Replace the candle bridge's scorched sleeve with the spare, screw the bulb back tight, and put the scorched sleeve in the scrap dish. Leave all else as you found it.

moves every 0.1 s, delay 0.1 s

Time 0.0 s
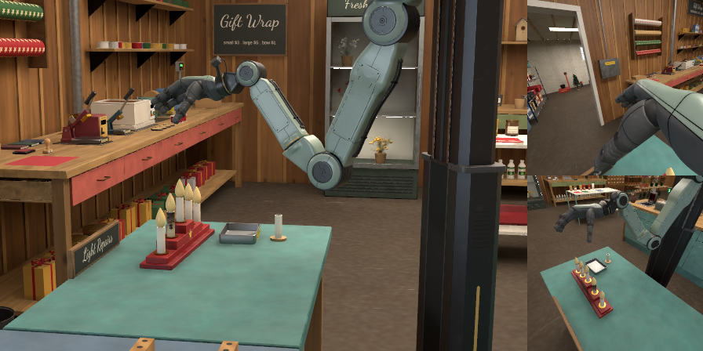C509 R431538766428565477449473582115t519487648i527625649m505626650r484626645e543574727

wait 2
Ri501500500m501500500r500488501
Ri502500500m502500500r500451492
Ri503500500m502500500r502430465
Rm502500500r503442438
Rr503474446
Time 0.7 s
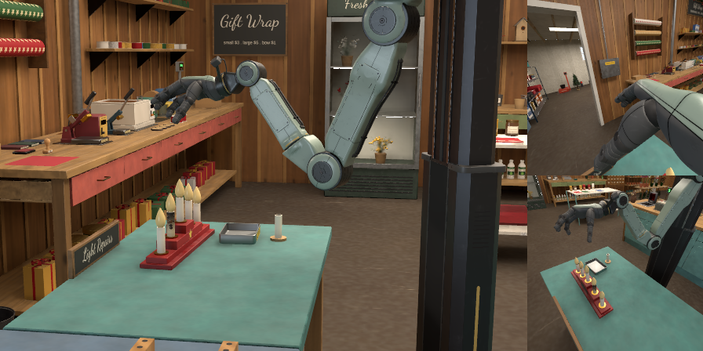C509 R431538766428565477449473582115t519487648i530625649m507626650r484561622e543574727

hold
hold
Rr500500498
R500497500
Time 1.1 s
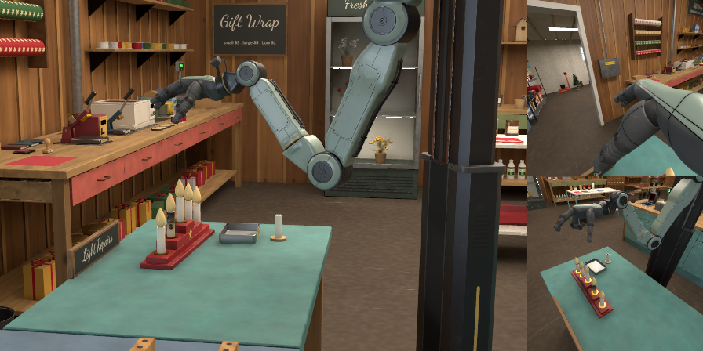C509 R431538766428565477449473582115t519487647i530625649m508626650r486548581e543574727

R500490500e500491500
R500482500e500482500
R500477500e499478500
R501476500e498478501
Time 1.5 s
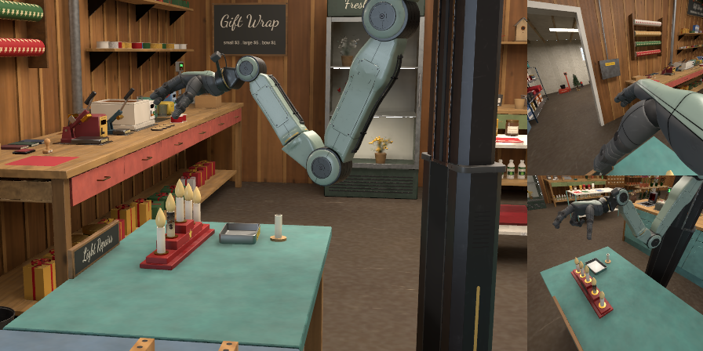C509 R431531766428565477449473582115t519487647i530625649m508626650r486548580e542567727

R500477500e499479501
R500481500e501480499
R500488499e504484497
hold
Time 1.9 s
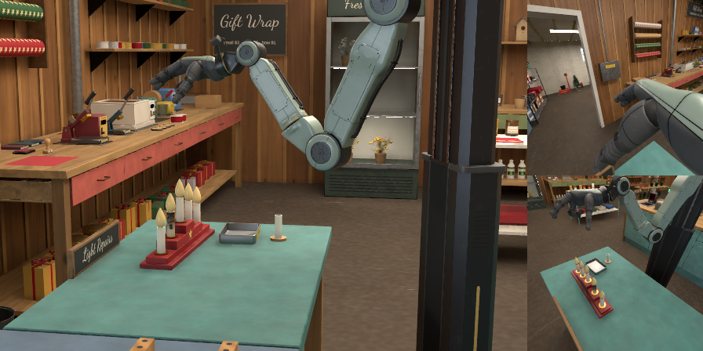C509 R431523766428565477449473582115t519487647i530625649m508626650r486548580e543558727

R500500500
hold
hold
hold
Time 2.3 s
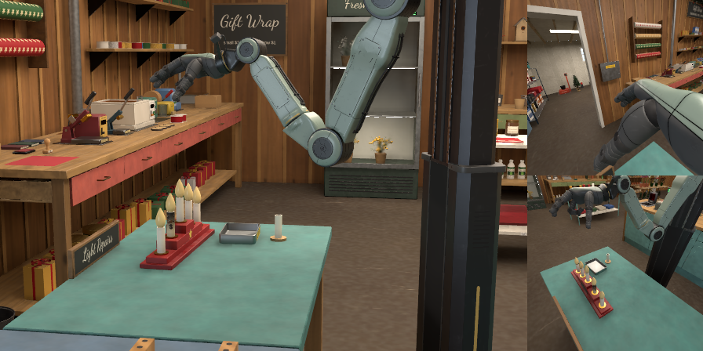C509 R431523766428565477449473582115t519487647i530625649m508626650r486548580e543558727

R501506497499502497500t500503501i500495501m500497500
R501514493498504493500t500506501i500491501m500494500
R500522490497506490500t500509501i500489500m500491500
R500528488497509487500t500510500i500490500m500490500
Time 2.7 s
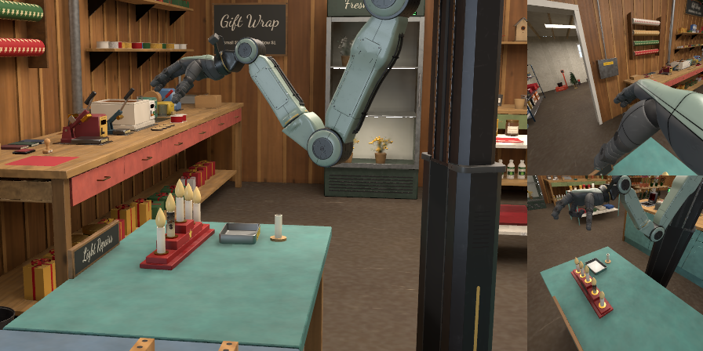C509 R432527764431569478451478584108t520492649i530617650m508621650r486548580e542558725

R500531487497510486500t500510500i500491500m500489500
R501531486497510486500t500510500i500490500m500489500
R501532487498510486500t500510500i500489500m500489500
R500532487498511486500t500511500i500489500m500490500
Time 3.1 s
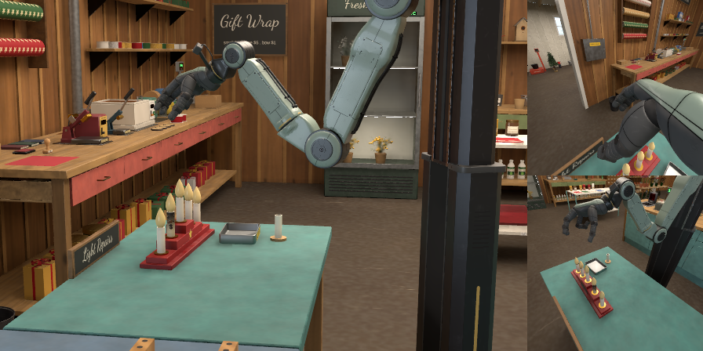C509 R433543758446583485463493593078t520506649i530602650m508605650r486548580e539558720

R500532486499511486500t500511500i500490500m500490500
R500532486499511486500t500510500i500490500m500489500
R501532487500512486500t500510500i500490500m500489500
R501532487500512487500t500509500i500495500m500489500
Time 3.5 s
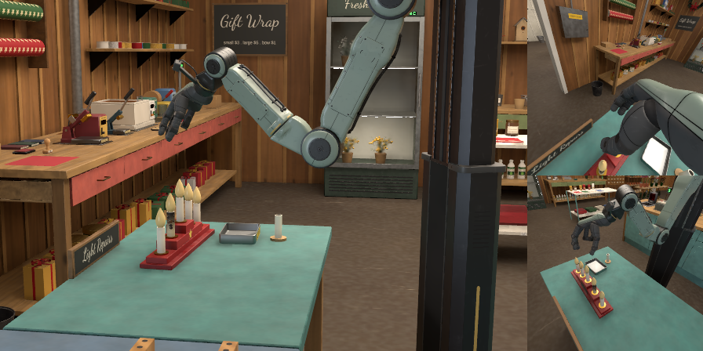C509 R434558752462592492480500598052t520519649i530589650m508591650r486548580e535557715

R500532487501512487500t500509500i500495500m500495500
R500533487501513487500t500503500m500496500
R500532488502513488500t500503500
R500530489502511489500t500504499i500497499m500496499r500500499
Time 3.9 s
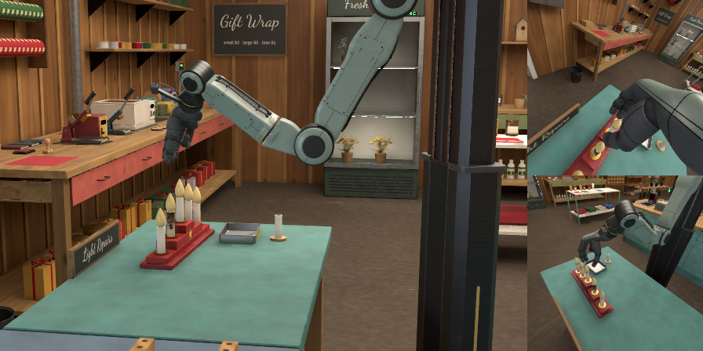C509 R435571748477597499497501600039t520526649i530584650m508585650r486548580e529554711

R499525493501508492500t500501500i501500500m500499500r500501500
R500519497501506495500m500501500
R500510499t500499500
Rm500501500
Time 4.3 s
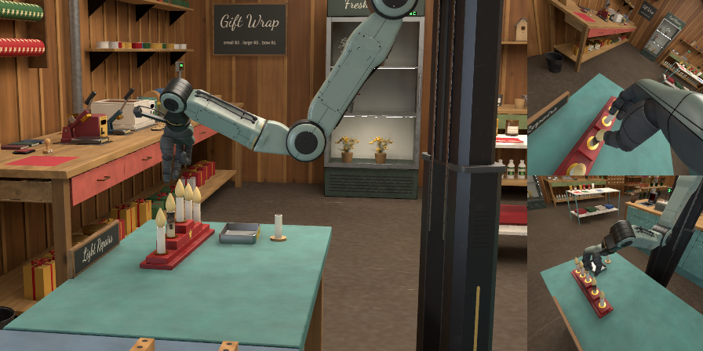C509 R435582745488599503509498600037t519528649i531584650m508584650r486549580e525552710

Rr500499500
hold
hold
R500506500499503498500
R500512499498507497500
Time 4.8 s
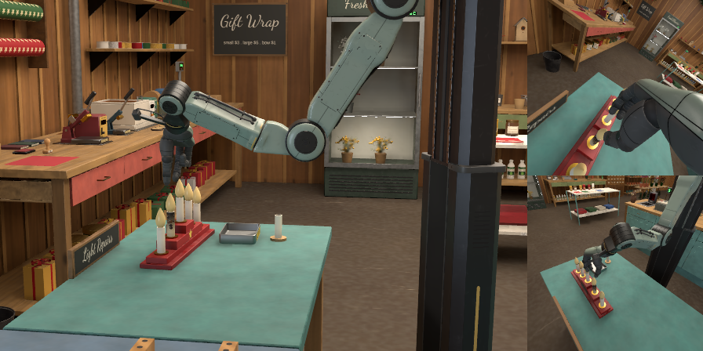C509 R435583745489599503511498599037t520528648i531584650m508584650r486548580e525551710

R499517499498511496500
R499520499498514495500
R499522500498515494500
R499522500498515495500
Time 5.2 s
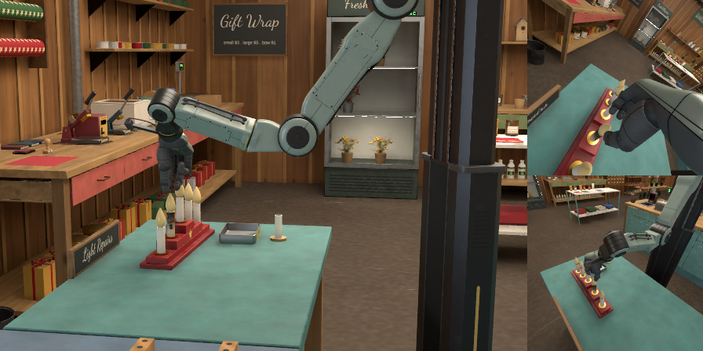C509 R435590745496600501527500596037t520528648i531584650m508584650r486548580e517546710

R500518500498512497500
R500513500499509499500
R500509500500507500500
R500507500500505500500
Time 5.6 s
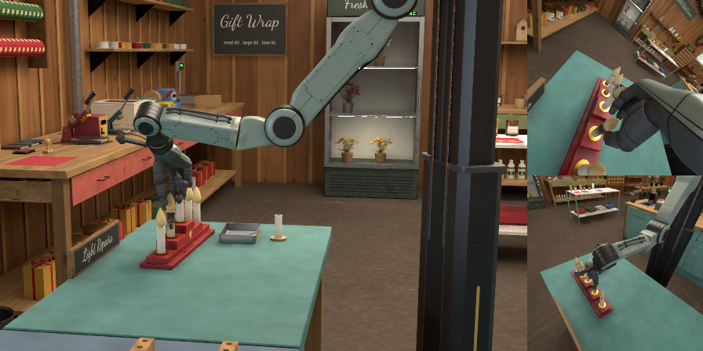C509 R435598745500600500544500590037t520528648i531584650m508584650r486548580e511542711

hold
R500501500
hold
hold
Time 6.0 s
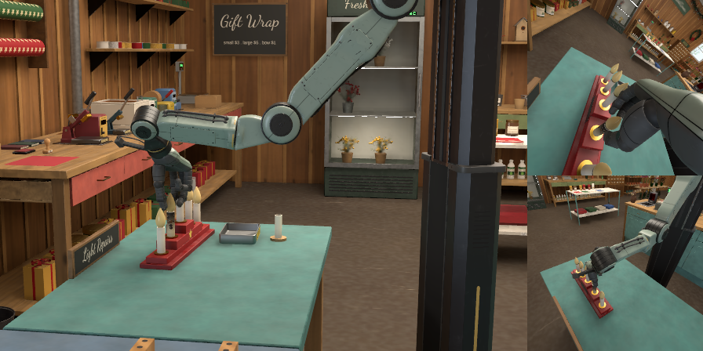C509 R435599745500600500547500588037t520528648i531584650m508584650r486548580e511542711

hold
Rt500503500i500496500m500497500
Rt500504500i500494500m500495500
R500500500500499500500t500504500i499494500
Rt500504500i499494500m500495500
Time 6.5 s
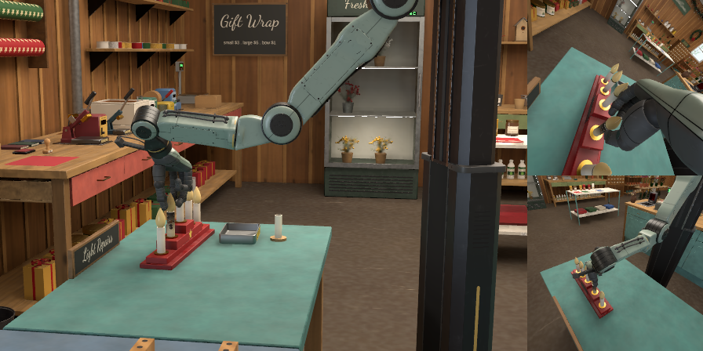C509 R435599745500600500546500589028t520532648i531578650m508580650r486548580e511542711

R500500500500498500500t500503500i500494500m500495500
R500500500500496500500t500503500i500494500m500495500
R501500499500490500500t500503500i500499499m500495500
R501500499500483500500t500504500i500501499m501500500
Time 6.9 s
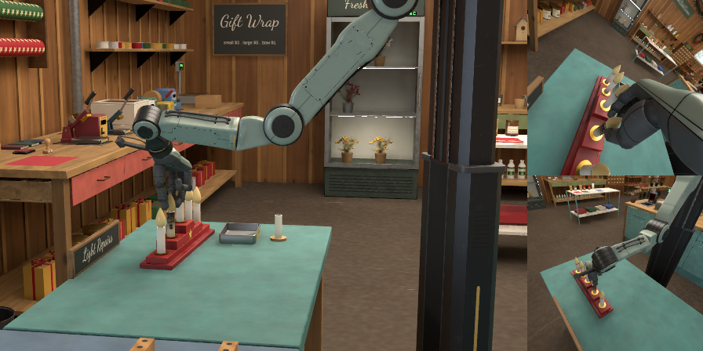C509 R435599745500600500535500594021t520535649i531575650m508574650r486548580e513544711

R500500499500472500500t499501500m500501500
R501500499500463500500t500505499i499493499m500496499r500501499
R501501499500460501500t501512497i498489498m499491497r500500496
R501501500500460501500t502519494i498487497m499489496
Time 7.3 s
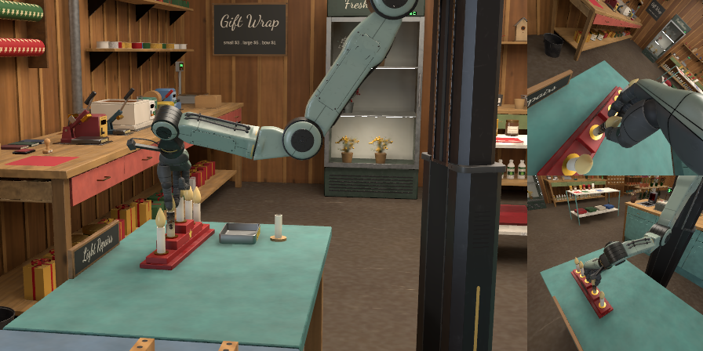C509 R436599745501600500481500598018t522537648i531575651m507573650r486548577e528553711

R500501500500461501500t500518494i498487496m500492496r500500496
R500501499500463501500r500500497
R500500499500465501500t495517495m501495498r500500497
R500500499500466500500r500501497
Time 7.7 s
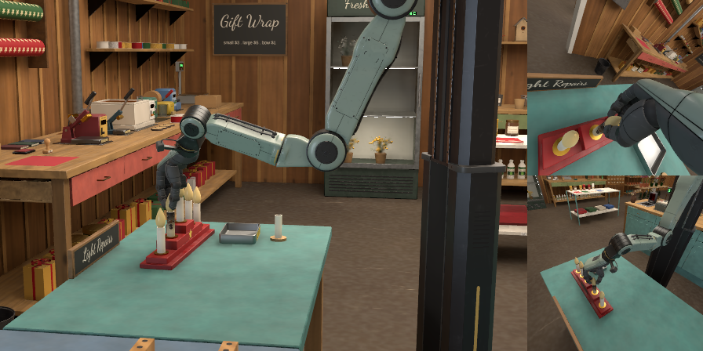C509 R436599745500600500432500574016t523538648i531575651m508572649r486548573e542560713

R500500499500467500500r500501497
R500501500499469500500
R500501500499470500500m500492497r500501497
R501501500499469500500
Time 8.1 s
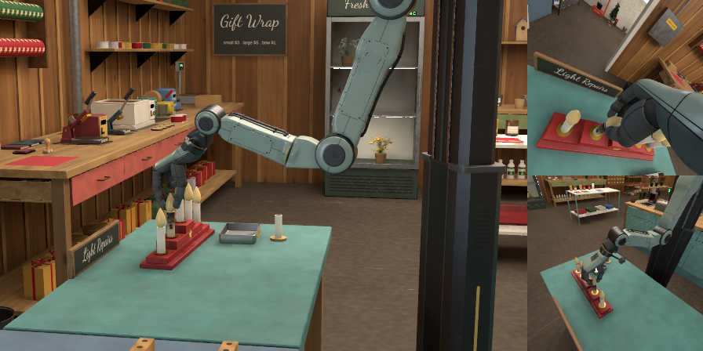C509 R436599745500600500408500539017t520538648i531573650m508574650r486550570e546561716

R501501500499469500500
R501501500500469500500t500517494r500501498
R501501500500469500500
R501501500499469500500
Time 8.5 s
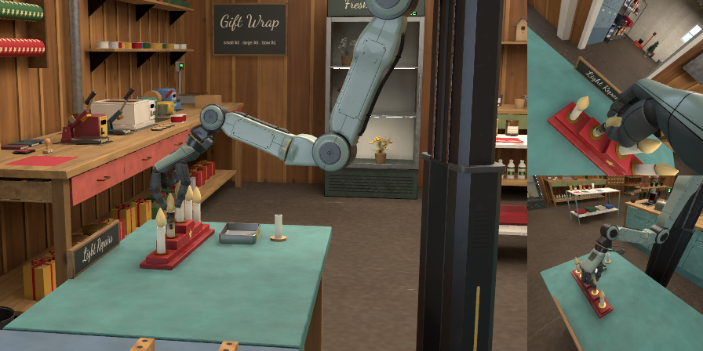C509 R436599745500600501400500492017t520538648i531573650m508574650r486551568e544559721

R501501500499468500500
R500501500500466500500
R500501500500464499500
R500501500500462499500
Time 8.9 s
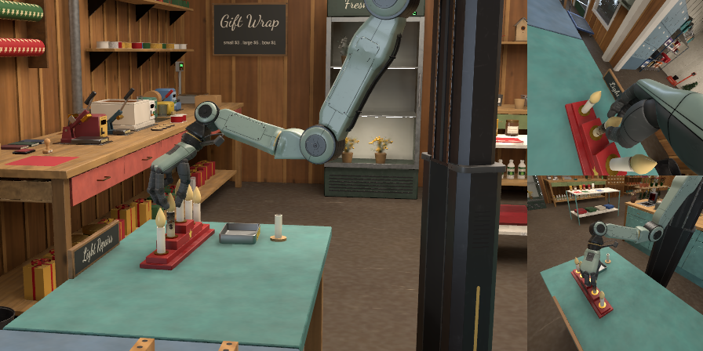C509 R436599745500600500417500444017t519538648i531573650m508573650r486551567e534554729

R500501500499461499500
R500501501499462499500
R500501500500463500500
R500501500500464500500
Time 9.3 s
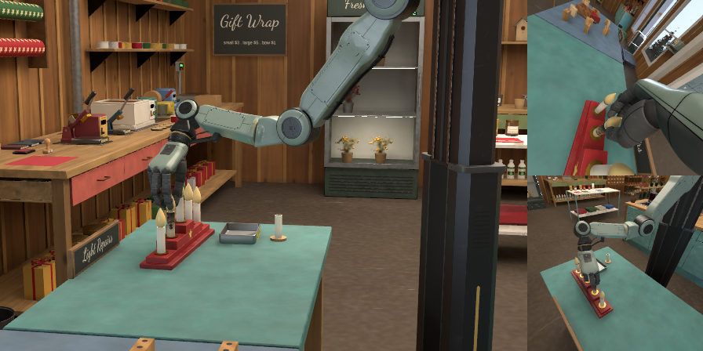C509 R435599745500600500463500407017t519537648i531573650m508573649r486551567e519543737

R500501500500468499500
R500501500500475499500
R500501500500484500500
hold
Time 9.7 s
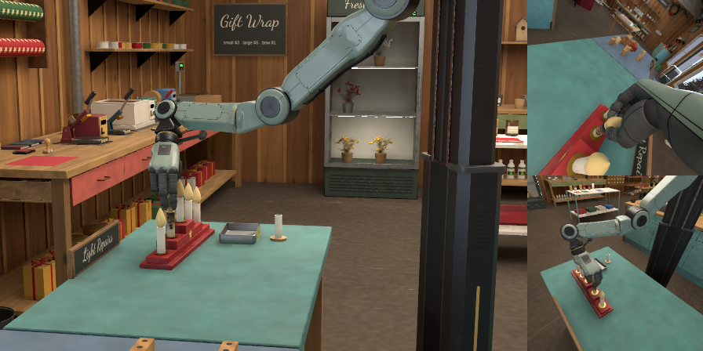C509 R435599745500600499501499400017t519537648i531573650m508573649r486551567e507531741

R500501500501499500500
Rt501515496i498490497m500494498r500501500
Rt501517495i498489496m500493497
Rt500509498i499494498m500496499
R500501500500501500500t500501500i499500500m500499500r500499500
R500501500500502500500t500499500i500501500m500501500
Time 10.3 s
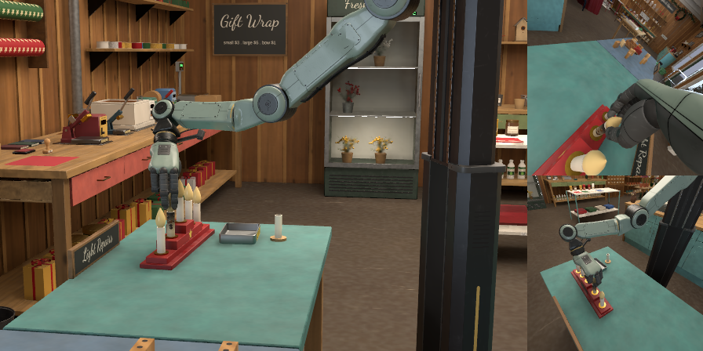C509 R435599745500600500502500400017t519537648i532573650m508573649r486552567e507531740

R500501500500503500500i500501500
R500501500500507500500t500500499i500501500m500501500
R500501500500513500500t500499500i500501500m500501500
R501500501500521500500t500496500i500505500m500505500r500500501
